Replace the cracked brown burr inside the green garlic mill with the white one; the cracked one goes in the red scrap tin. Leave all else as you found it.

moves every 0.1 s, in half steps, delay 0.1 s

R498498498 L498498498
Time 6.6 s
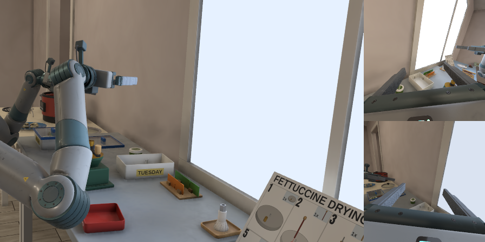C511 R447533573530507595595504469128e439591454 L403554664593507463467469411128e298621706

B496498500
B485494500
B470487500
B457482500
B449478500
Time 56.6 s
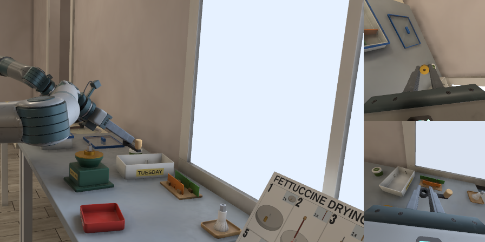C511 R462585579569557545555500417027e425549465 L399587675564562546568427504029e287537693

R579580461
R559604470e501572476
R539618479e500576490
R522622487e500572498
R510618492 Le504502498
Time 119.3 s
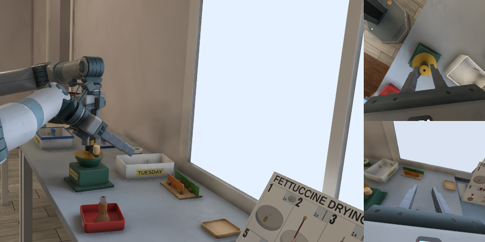C511 R464581534568557546556500417050e409550419 L423594593500600500523500597040e363542652

L498498500500362500500
L496498500500362500500
L498498500500362500500
L498498502500362500500
L498498502500362500500
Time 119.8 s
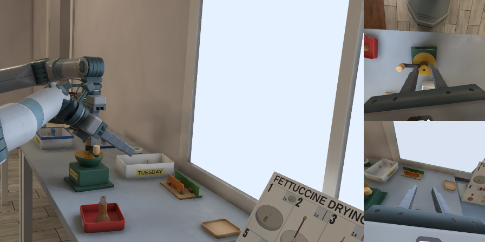C511 R464581534568557546556500417050e409551419 L423594593499600500428500569040e362538652

L498498502500362498500e494476498
L496498500500362498500
L496498502500362500500
L496498500500362500500
L498498502500362500500
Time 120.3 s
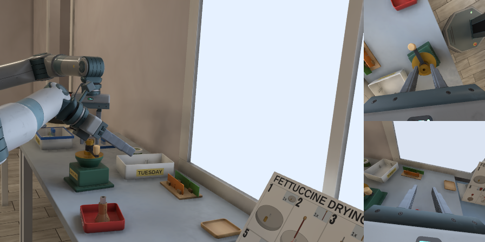C511 R464581534568557546556500417050e409551419 L423594593500600500404500473040e360533652

L498498500500362500500
L498498500500362500500e496474492
L498498502500362500500
L498496502500362500500
L498498502500362500500
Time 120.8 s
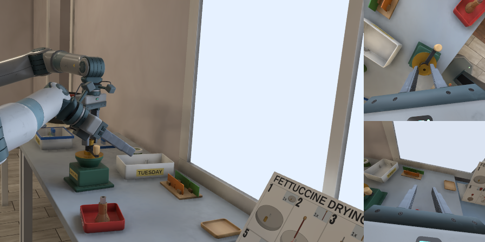C511 R464581534568557546556500417050e409550419 L423594593500600500475500403040e359528650

L496498500500362500500
L498498500500362500500e494470486
L496498500500362500500
L498498502502362500500
L496498502502362500500
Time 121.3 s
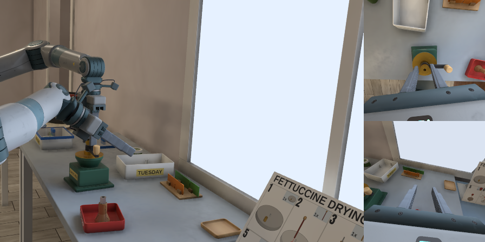C511 R464582534568557546556500417050e409551419 L423594593500600499571500429040e357521648

L498498502500362500500
L498498500500362500500
L498498502500368500500
L498498500500408500500
L496498502500452500500
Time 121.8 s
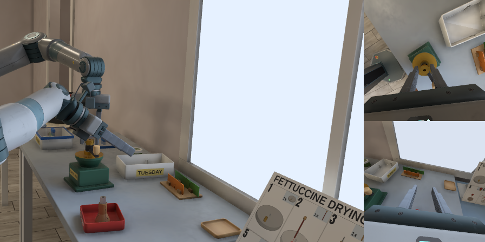C511 R464581534568557546556500417050e409551419 L423594593500600500597500525040e356514645

hold
hold
hold
L498498500500502500460
hold
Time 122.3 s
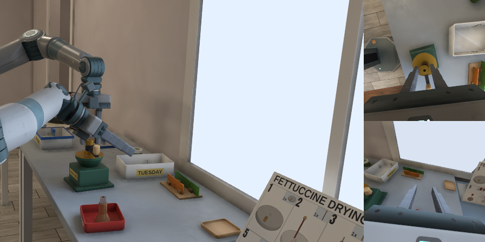C511 R464582534568557546556500417050e409551419 L423594594500600500590500544040e355512644

L498498500500504500500
L496498500500512500500e502500498
L496498500500550500500
L496498500500592500500
L496498500500624500500
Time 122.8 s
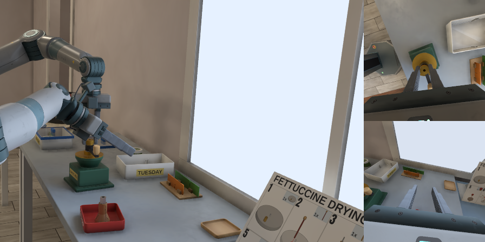C511 R464582534568557546556500417050e409550419 L423594594500600500596500529029e355512644

L496498500498634500500
L496498500498638500500
L494498500498640500500
L494498500498640500500e510536512
L494498500498640500500
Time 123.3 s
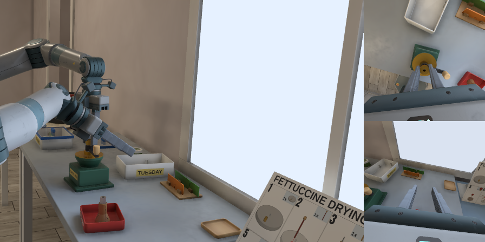C511 R464582534568557546556500417050e409550419 L423594594500600500576500435029e357520648

L494498500498640500500
L492498500498640500500
L492498502498640500500
L492498502498638500500e510532506
L492498504500638502500e508528504
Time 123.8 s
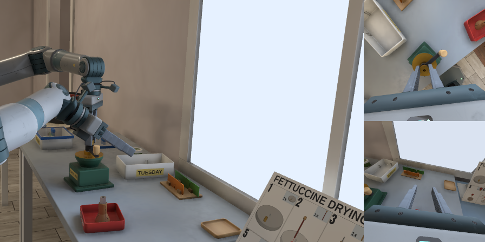C511 R464582534568557546556500417050e409550419 L423594593500600500482500402029e359527650

L492498504500638502500e508528504
L492498504500640502500e508530504
L494498504500640502500e508528502
L494498506500640502500
L494498506500640500500
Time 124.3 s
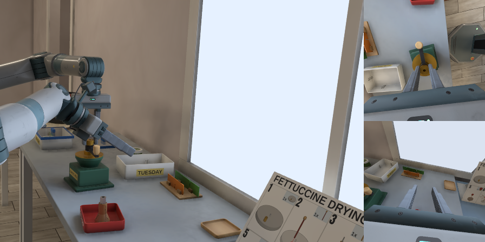C511 R464582534568557546556500417050e409551419 L423594593500600500406500466029e360533651

L494498506500640500500
L496496506500638500500
L496496506500638500500
L496496506500638500500e508518498
L498496506500640500500
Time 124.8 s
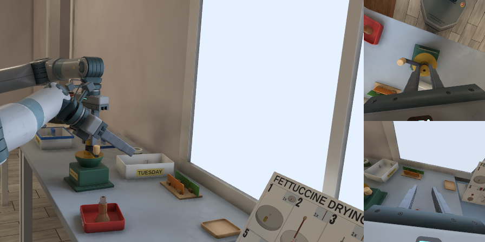C511 R464581534568557546556500417050e409551419 L423595593500600500423500564029e362538652

L498496506500640500500
L498496506500640500500
L498496504500638498500
L498496504500638498500
L498496504500632498500e504512498
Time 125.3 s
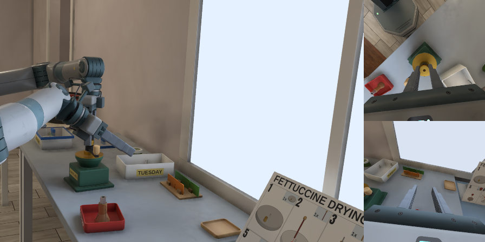C511 R464582534568557546556500417050e409550419 L423595593500600500516500599029e363542652

L498496502500592500500
L498496502500548500500
hold
hold
hold
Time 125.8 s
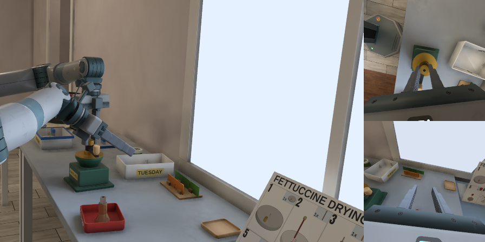C511 R464581534568557546556500417050e409550419 L423595593499600500563500578029e363544652

L498496502500498500511
L498496502500488500500
L498496500500450500500
L498500500500408500500
L498500500500376500500
L496498502500364500500
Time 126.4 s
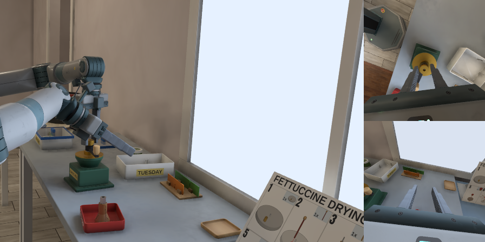C511 R464582534568557546556500417050e409550419 L423594593499600500542500591040e363543652

L496498502500362500500e496482500
L496498502500362500500
L498498502500362500500
L498498500500362500500
L498498500500362500500
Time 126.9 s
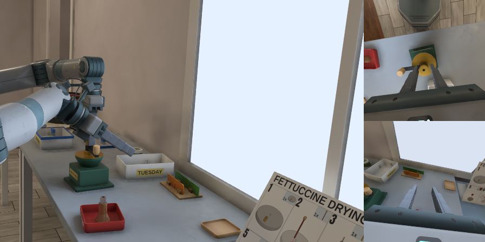C511 R464582534568557546556500417050e409550419 L423594594500600500444500583040e362539652

L496498500500362500500e496480496
L496498502500362500500
L498498502500362500500
L498498502500362500500
L498498500500362500500
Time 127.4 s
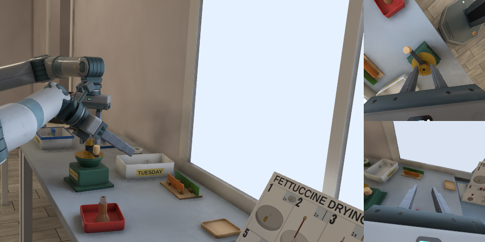C511 R464582534568557546556500417050e409551419 L423594594499600500400499493040e361535652

L498498500500362500500e496476494
L496498500500362500500
L498496502500362500500
L496498502502362500500
L498498502500362500500
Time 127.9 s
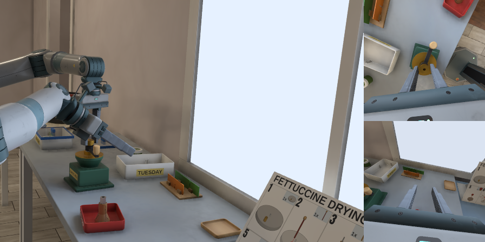C511 R464581534568557546556500417050e409551419 L423594593500600500455500411040e360530651

L498498500500362500500e494470490
L498498500500362500500
L496496500502362500500
L496498502502362500500
L498498502500362500500
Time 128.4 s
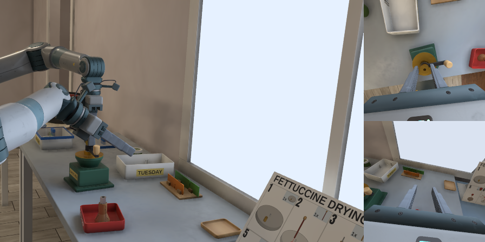C511 R464581534568557546556500417050e409551419 L423594593500600500555500416040e358523649

L498498502500362500500
L498498500500362500500
L498498500500362500500e495464478
L498498500500368500500
L496498502500408500500
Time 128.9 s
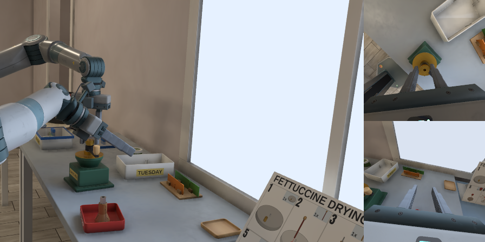C511 R464582534568557546556500417050e409551419 L423594593500600500600500505040e356516646

L496498502500452500500
hold
hold
hold
L498498500500502500460
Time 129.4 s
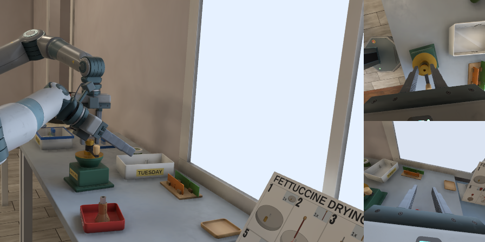C511 R464582534568557546556500417050e409551419 L423594594500600500590500545040e355512644

hold
L498498502500504500500
L496498500500512500500
L496498500500550500500
L496498500500592500500
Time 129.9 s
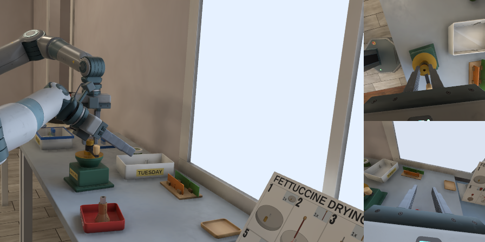C511 R464582534568557546556500417050e409551419 L423594594500600500592500540029e355513644

L496498500500624500500
L496498500500636500500
L496498500498638500500
L494498500498638500500
L494498500498638500500e510534512
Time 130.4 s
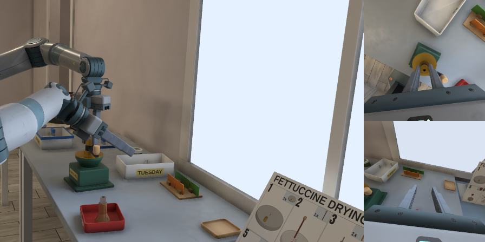C511 R464582534568557546556500417050e409551419 L423594594500600500588500452029e357519647

L494498500498640500500
L494498502498640500500
L494498502498640500500
L494498502498640500500
L494498502498640500500e508530506
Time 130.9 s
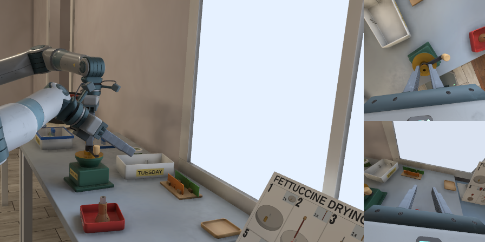C511 R464582534568557546556500417050e409550419 L423594593500600500503500400029e359526650

L494498502498640500500
L494498504500640500500
L494498504500640502500
L494498504500638502500
L494498504500638500500
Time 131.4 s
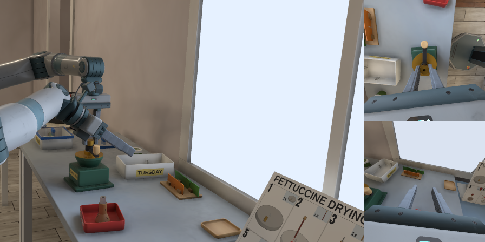C511 R464582534568557546556500417050e409550419 L423594593500600500415500447029e360532651

L494498506500640500500e506522502
L494498506500640500500
L496498506500640500500
L496498506500638500500
L496496506500638500500
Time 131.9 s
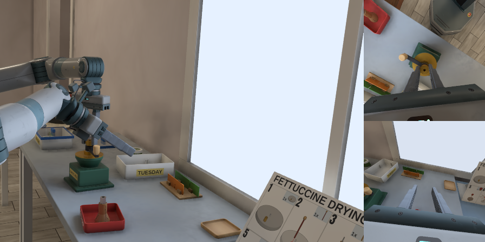C511 R464582534568557546556500417050e409550419 L423594593500600500412500547029e361537652

L496496506500640500500
L498496504500640500500e506518498
L498496504500640500500
L498496504500638500500
L498496504500638500500
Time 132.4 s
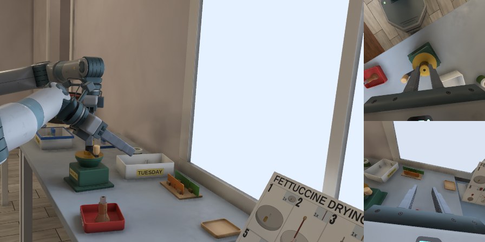C511 R464581534568557546556500417050e409550419 L423595593500600500496500600029e363541652

L498496504500630500500
L498496502500592500500
L498496502500548500500
hold
hold
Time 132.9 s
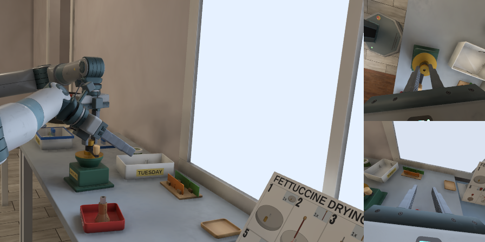C511 R464582534568557546556500417050e409550419 L423595593500600500562500578029e363545652

hold
L498496502500498500511
L498496502500488500500
L496496502500450500500e498492500
L496500500500408500500
L496498500500376500500
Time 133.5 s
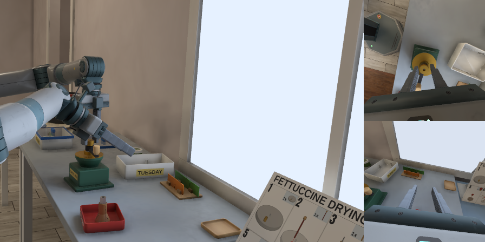C511 R464582534568557546556500417050e409550419 L423594594500600500555500583040e363544652

L498498502500366500500
L498498502500362500500e496484500
L498498502500362500500
L496498500500362500500
L496498500500362500500
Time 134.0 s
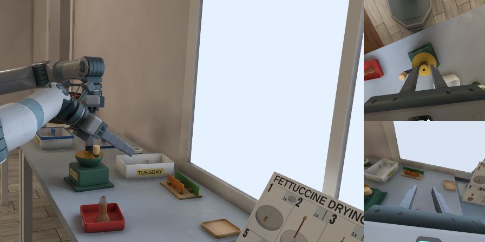C511 R464582534568557546556500417050e409550419 L423594594500600500462500592040e362540652

L498498500500362500500e496478496
L498498502500362500500
L498498502500362500500
L498498502500362500500
L496498502500362500500
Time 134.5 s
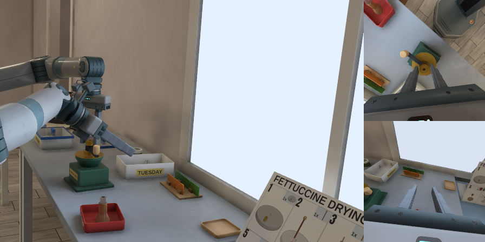C511 R464582534568557546556500417050e409551419 L423594593500600500403500524040e361536652

L498498500500362500500
L498498500500362500500
L498498500500362500500e494472494
L496498502500362500500
L496498502502362500500
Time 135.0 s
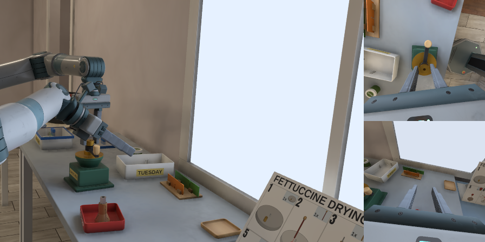C511 R464582534568557546556500417050e409551419 L423594593499600500438499422040e360531651

L496498500500362500500
L498498500500362500500
L498498500500362500500
L498498502502362500500
L498498502502362500500e494468486
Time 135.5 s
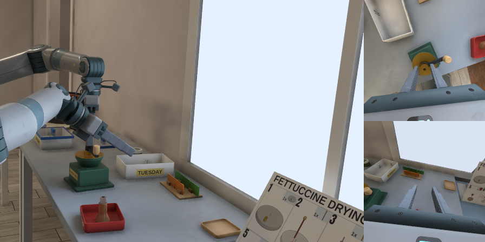C511 R464582534568557546556500417050e409550419 L423594593500600499536500407040e358525650

L498496502500362500500
L498496500500362500500
L496498500500362500500
L496498502500362500500
L498498502500368500500
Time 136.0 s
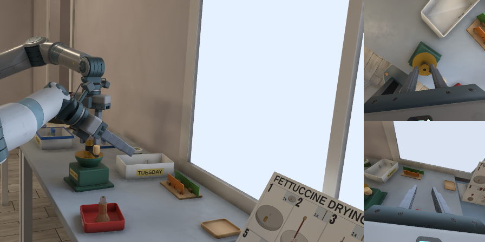C511 R464581534568557546556500417050e409550419 L423594593500600500599500484040e357518647

L498498502500408500500
L498498500500452500500
hold
hold
hold
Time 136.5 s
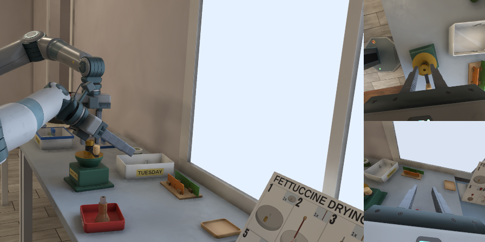C511 R464582534568557546556500417050e409550419 L423594593500600500590500544040e356514645

L496498502500502500460
hold
L498498502500504500500
L496498500500512500500
L496498500500548500500
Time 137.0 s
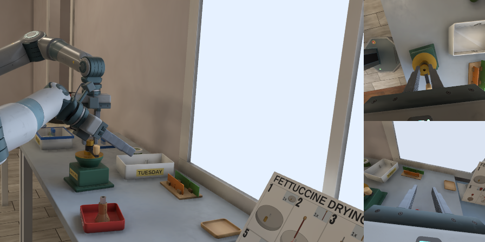C511 R464582534568557546556500417050e409550419 L423594594500600500590500543028e356514645

L496498500500592500500e508524508
L496498500500624500500
L496498500500636500500
L496498500500638500500
L496498500498640500500
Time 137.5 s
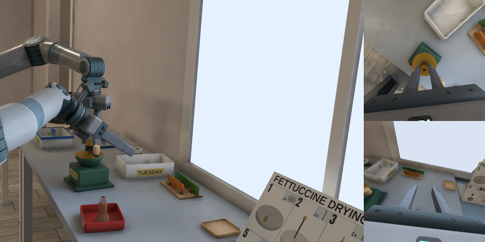C511 R464582534568557546556500417050e409551419 L423594594500600500596500471028e357518647

L494498500498640500500
L494498502498640500500e510534510
L494498502498640500500
L494498502500640500500
L494498502500640500500
